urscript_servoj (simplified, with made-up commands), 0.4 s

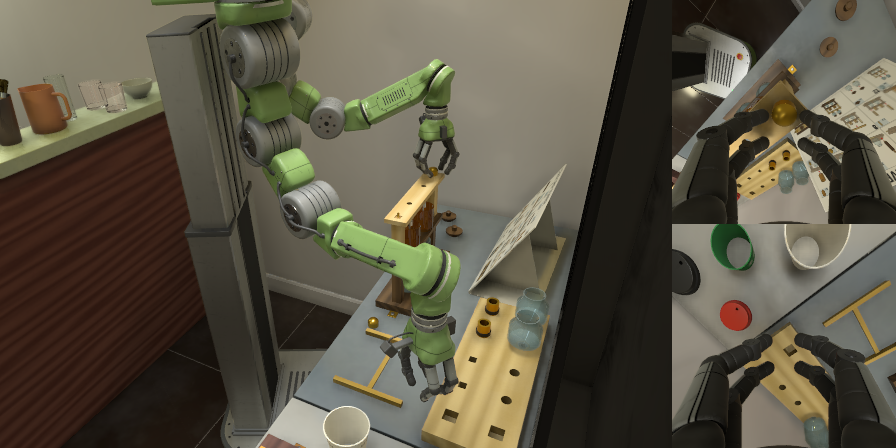R joints 46 -4 36 65 139 120 -26, 369 -502 153, 0 0 -100, -48 88 0, 24, tips 19 -20 146, 18 20 147, -18 20 146, -18 -20 147. L joints -4 -18 59 74 121 152 -38, 464 151 280, 2 -6 -100, 94 33 0, 33, tips 19 25 147, 18 -25 146, -18 -25 147, -18 25 147. Torso joints 839. Base. Camera 277 -1140 878, -7 86 -51, 100 5 -6
right: servoj([0.8111, -0.0622, 0.6273, 1.1347, 2.4278, 2.0912, -0.4517])
right: rq_move(207)
right: set_thumb([0.019, -0.020, 0.146])
right: set_index([0.018, 0.020, 0.147])
right: set_middle([-0.018, 0.020, 0.146])
right: set_ring([-0.018, -0.020, 0.147])
left: servoj([-0.0783, -0.3084, 1.0330, 1.2990, 2.1067, 2.6484, -0.6588])
left: rq_move(188)
left: set_thumb([0.019, 0.025, 0.147])
left: set_index([0.018, -0.025, 0.146])
left: set_middle([-0.018, -0.025, 0.147])
left: set_ring([-0.018, 0.025, 0.147])
set_torso([0.839])
set_base([0.000, 0.000, 0.0000])

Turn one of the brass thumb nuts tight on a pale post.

right: servoj([0.8111, -0.0896, 0.6926, 1.0841, 2.4385, 2.0723, -0.4409])
left: servoj([-0.0787, -0.2480, 0.9232, 1.3851, 2.0561, 2.6490, 0.2194])
left: set_thumb([0.019, 0.024, 0.147])
set_torso([0.838])
set_base([0.000, 0.000, -0.0002])
